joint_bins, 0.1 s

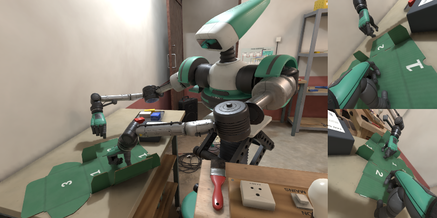R joints 51 54 -23 62 96 -91 -82, 536 -416 34, 2 6 -100, 27 96 7, 30, tips 16 16 107, 16 78 107, 6 43 75, -10 40 66, -21 39 60. L joints 88 4 -93 60 96 -45 -26, 553 -152 -1, 0 0 -100, -23 97 0, 29, tips 16 -17 106, 16 -78 107, 6 -44 74, -10 -40 66, -21 -39 60. Torso joints 191. Base. Camera 781 479 456, -56 -77 -31, -80 60 -6

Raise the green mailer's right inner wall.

129 127 128 126 127 128 127 79 128 128 128 128 128 128 128 128 128 128 128 128 128 128 128 128 128 128 128 128 128 128 82 128 128 128 128 128 128 128 128 128 128 128 128 128 128 128 128 128 128 128
